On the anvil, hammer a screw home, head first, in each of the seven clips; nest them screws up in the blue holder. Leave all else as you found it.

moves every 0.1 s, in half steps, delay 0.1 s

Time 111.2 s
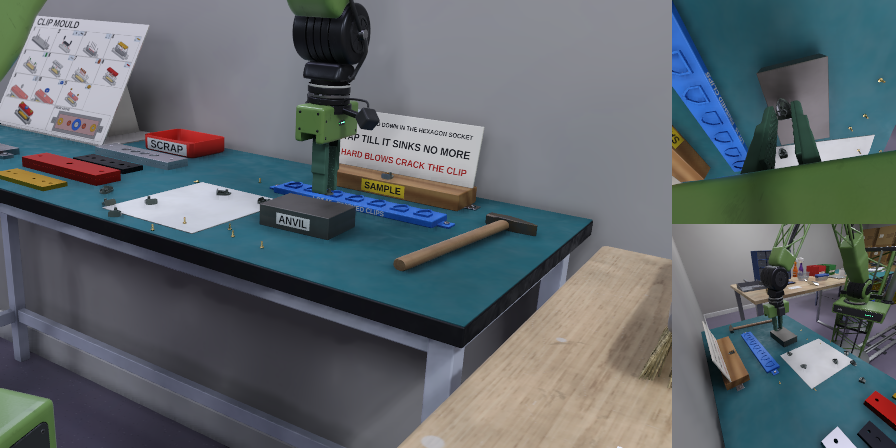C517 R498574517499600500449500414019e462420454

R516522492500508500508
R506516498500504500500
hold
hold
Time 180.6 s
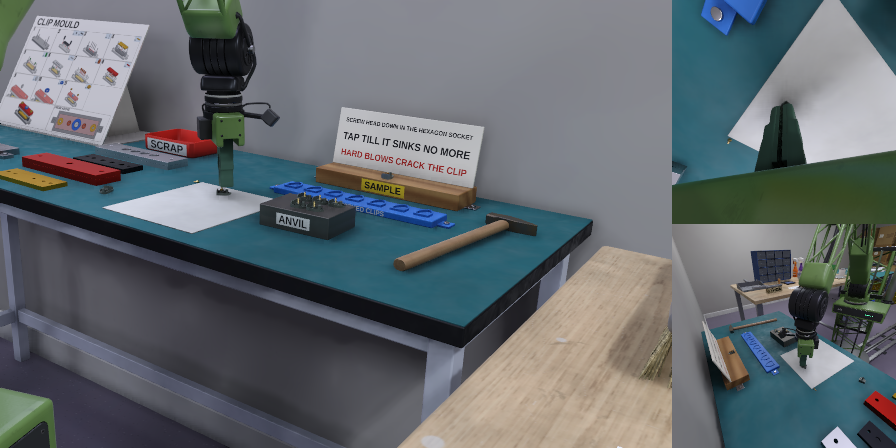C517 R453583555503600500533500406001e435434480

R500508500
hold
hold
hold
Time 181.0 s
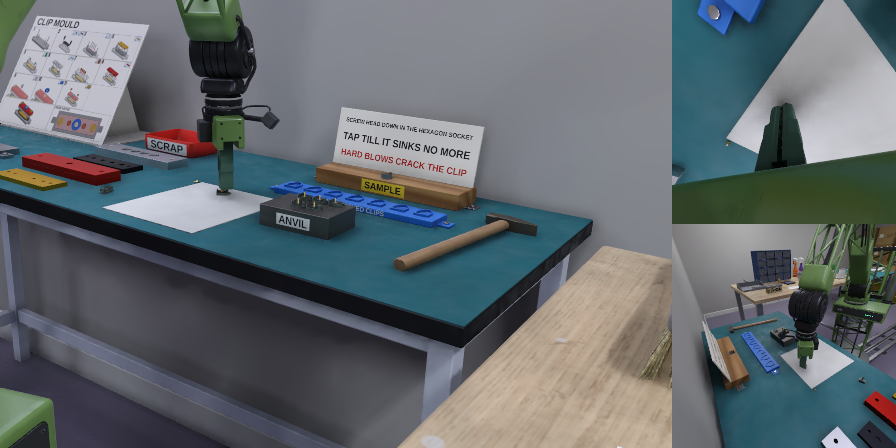C517 R453584555503600500533499406001e435435480

R500500500500500500510
hold
R500500500500500500506
hold
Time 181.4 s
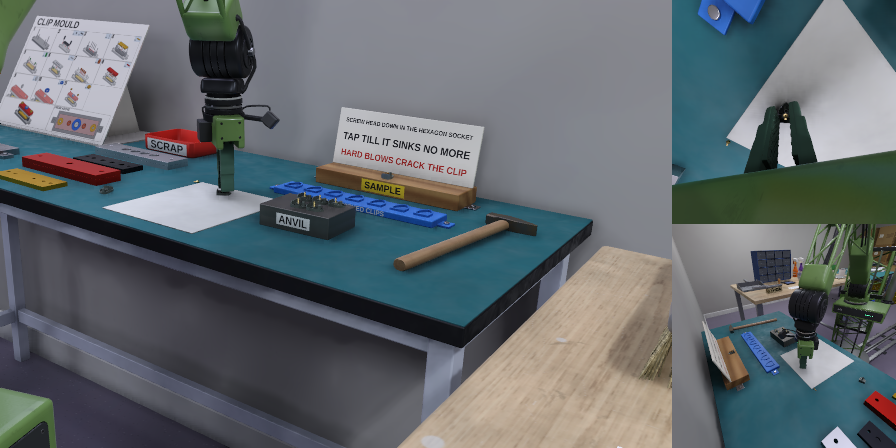C517 R453584555503600500533499406016e435435480

hold
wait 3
R500496500500500500519
R500492500500502500500
R496494500499516503500
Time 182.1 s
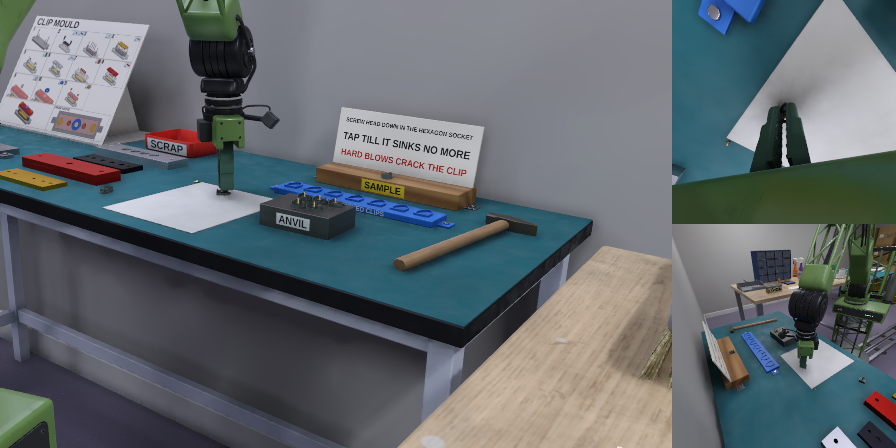C517 R453584555503600500533499406008e435434480

R492500496500532506500
R492504496500540504500
R492506496501538502500
R494510500500524500500
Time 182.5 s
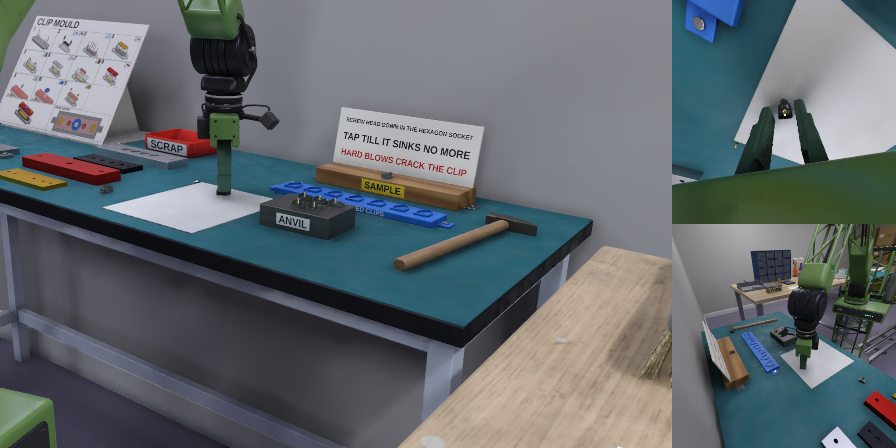C517 R452584555500600500513500401027e435434480

R499510498500508500490
R500506500
R500502500
hold
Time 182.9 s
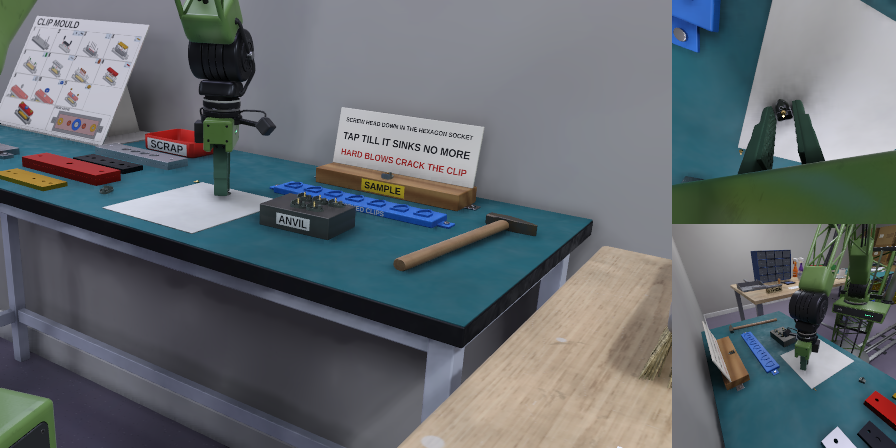C517 R452586554500600500503500400019e435435480

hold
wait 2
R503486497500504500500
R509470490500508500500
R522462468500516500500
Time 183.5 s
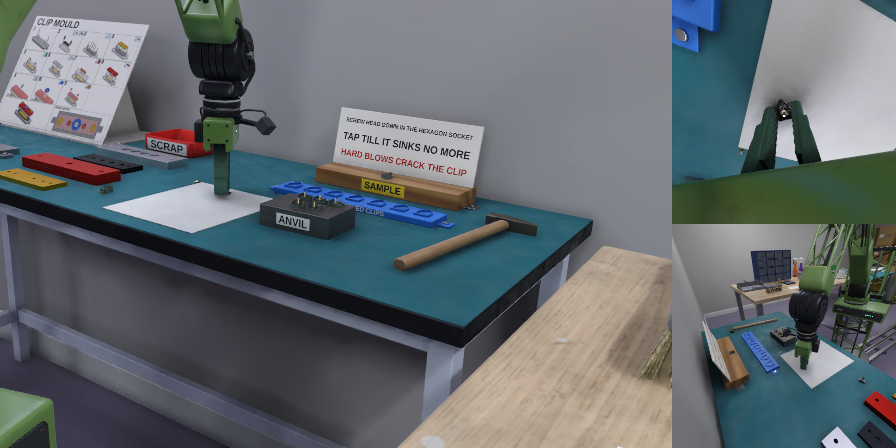C517 R452585554500600500502500400019e435434480

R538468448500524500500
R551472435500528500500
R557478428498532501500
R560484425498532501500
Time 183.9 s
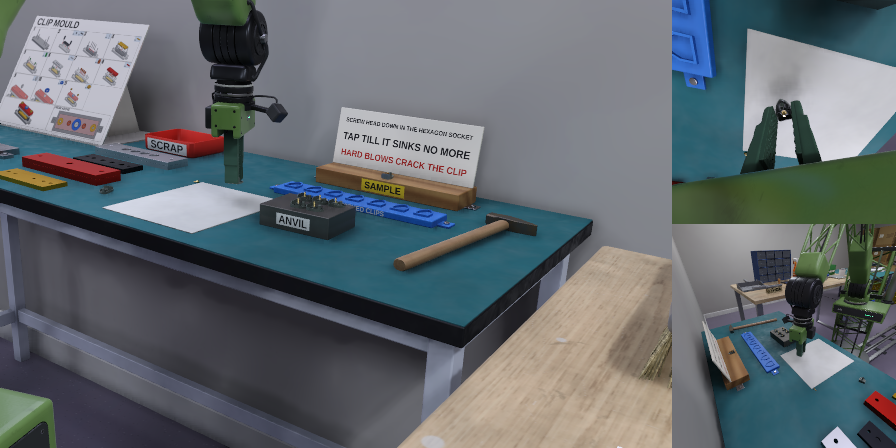C517 R459577544500600500486500401019e439427471

R559488423500532500500
R559490423500532500500
R556494426499532498500
R549500437497528499500
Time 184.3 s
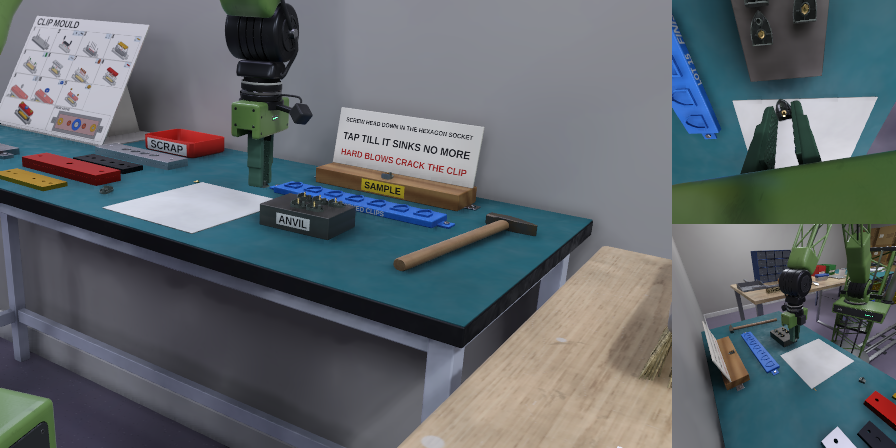C517 R472574528500600501462500408019e447420461

R539506449498522501500
R525516470500512500500
R510520486500506500508
R501514497
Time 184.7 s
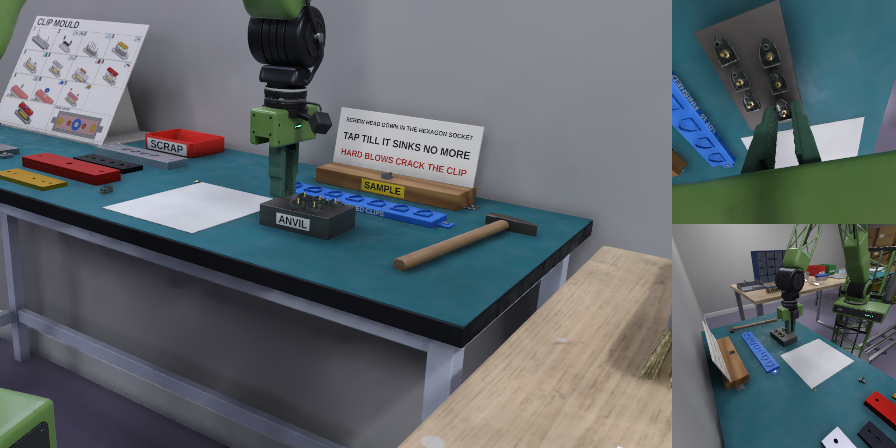C517 R481576516500600500447500415019e453418456

hold
hold
hold
hold
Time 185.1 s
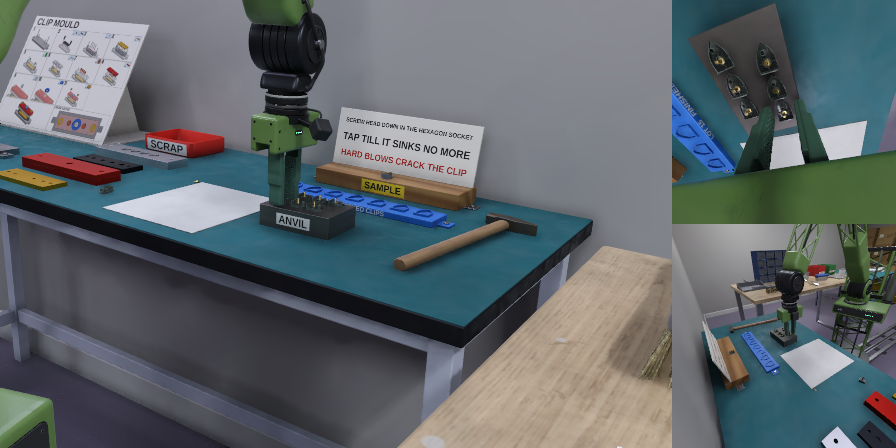C517 R481577516500600500446500416027e454419457

R499486503
R494472507
R479474525500498500500
R466486547500496500487
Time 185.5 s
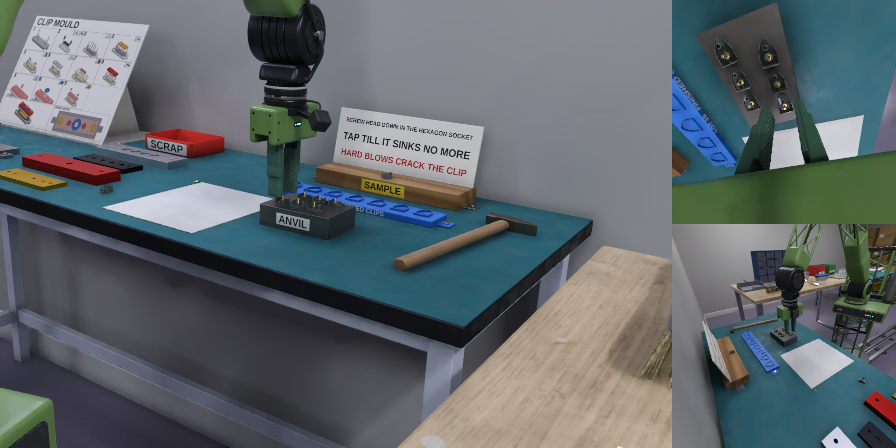C517 R480573517500600500446500416027e453417455

R451498565500494500500
R444502574500494500500
R440508580500494500500
R440510580500496500500
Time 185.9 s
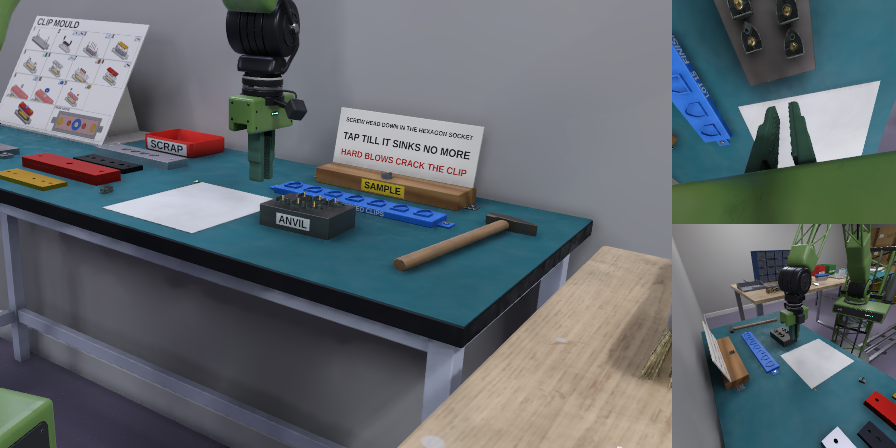C517 R469573532500600500450500413014e446420461

R439510578500496500500
R439514578500494500500
R442514579502494499500
R442516579502494499500
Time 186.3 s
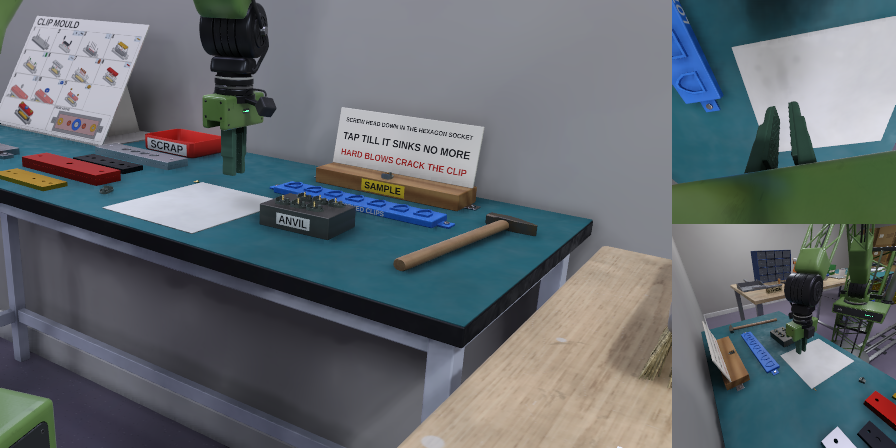C517 R456576549500600499453499411014e438427472

R441518577501494502500
R441522577501494502500
R444524574502496499500
R449524565502496499500
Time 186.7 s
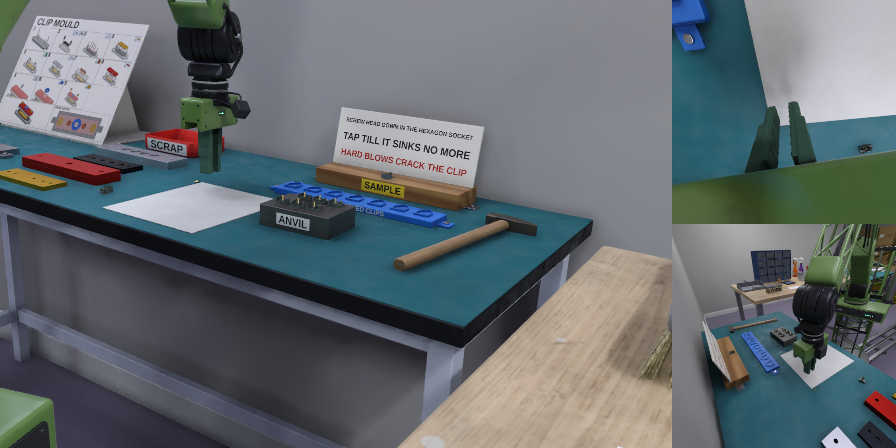C517 R443580566500600499457499410014e430436482

R462524548
R478522532500496500500
R488512515
hold
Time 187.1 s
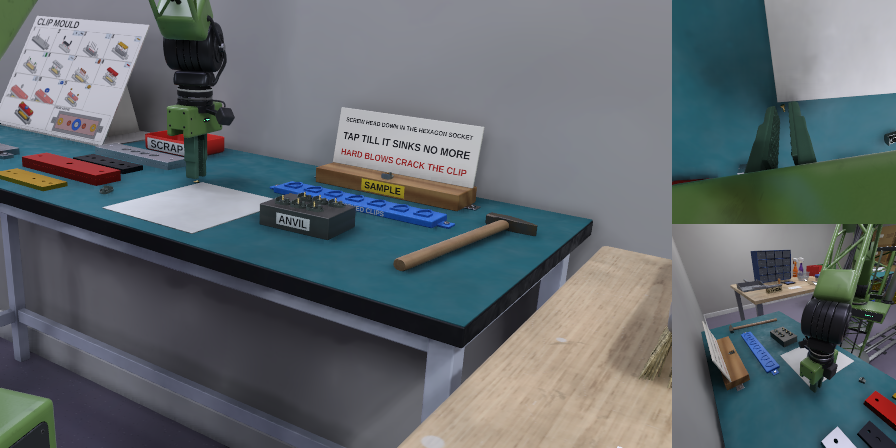C517 R436585576500600499460499408014e425444490

hold
hold
R494508502501506502496
R491512503501508502500
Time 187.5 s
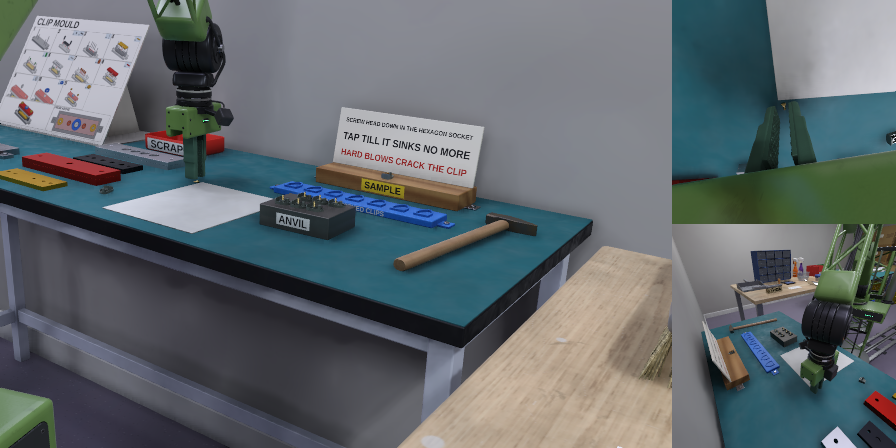C517 R436585576500600500459500409014e424445490

R492516503500506500500
R498512501
R500508500
hold
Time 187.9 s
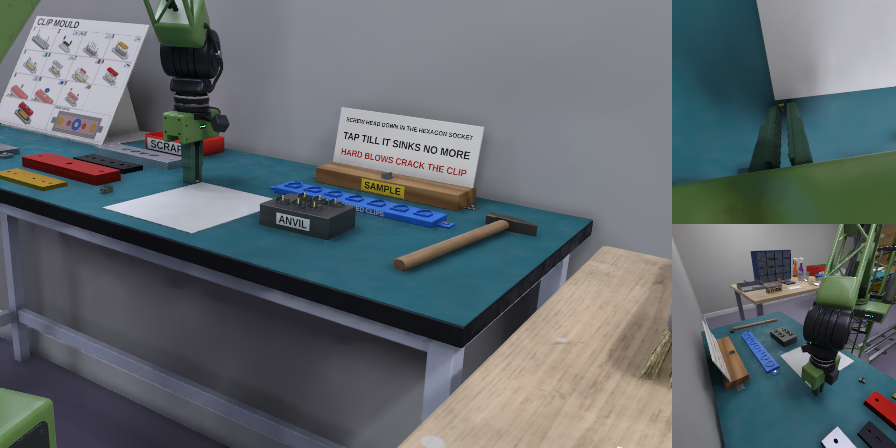C517 R435587576500600500456500410010e424446492

R500502500500500500490
hold
hold
hold
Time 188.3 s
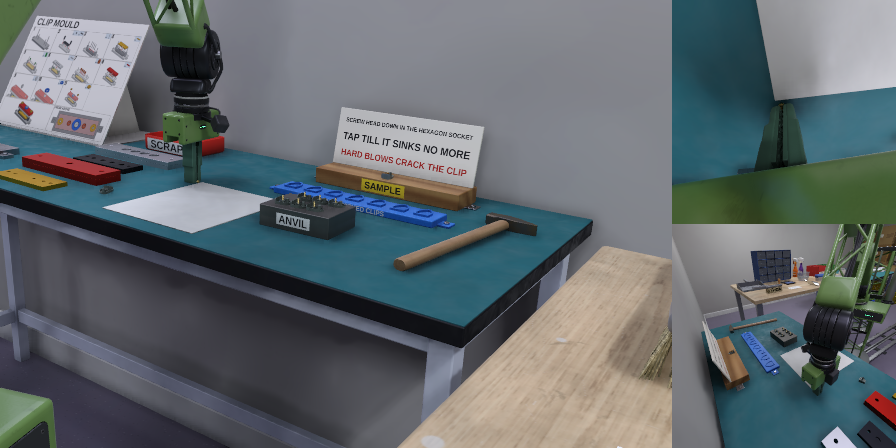C517 R434588576500600500456500410002e424446492

hold
hold
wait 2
R501486497501494504500
R504474494505484507500
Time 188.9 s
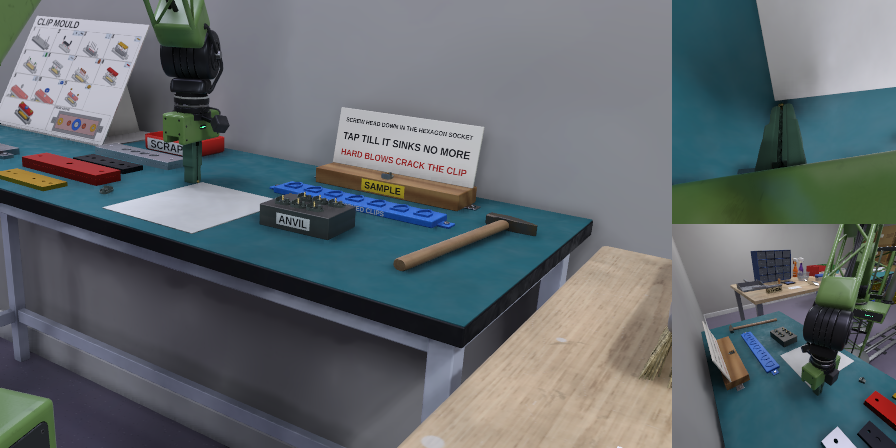C517 R435588576500600500456500410001e424446492

R508474486507474514500
R510482479505466519500
R512486474504462522500
R512488470505460524500
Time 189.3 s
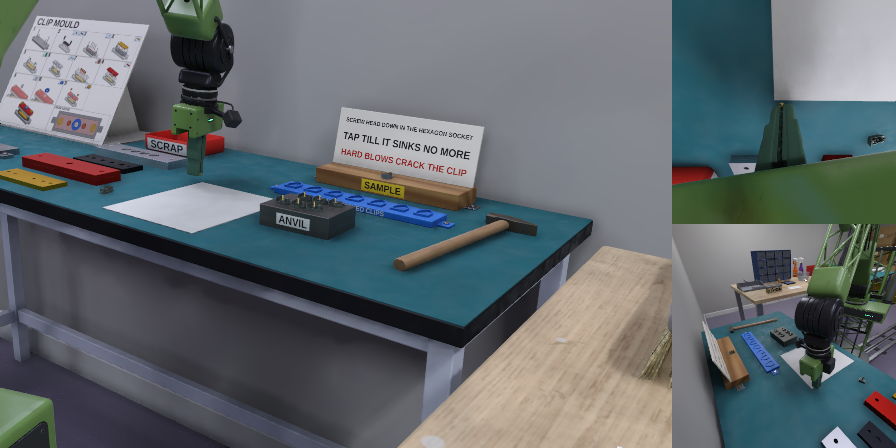C517 R436583573490599503473500404001e428442488

R514490467503458526500
R517490464500454528500
R519490459497450531500
R520488456495448532500
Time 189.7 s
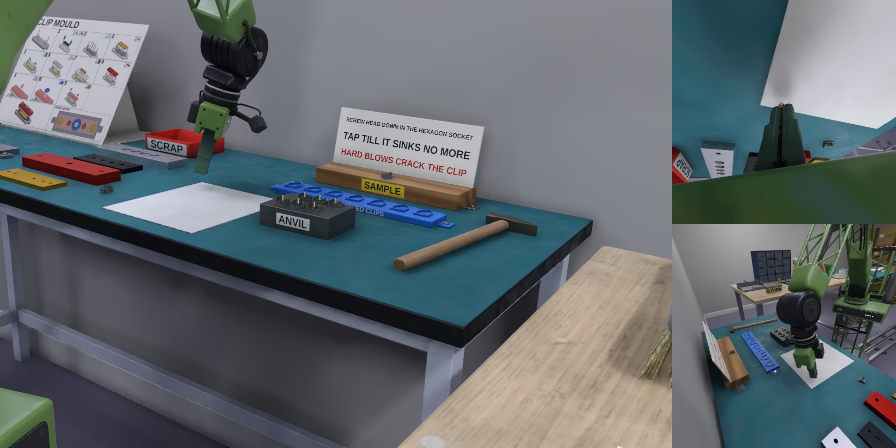C517 R439580566471596498505500400001e438441485

R523488451490446531500
R524490449486444531500
R528488447483444530500
R529488447481444528500
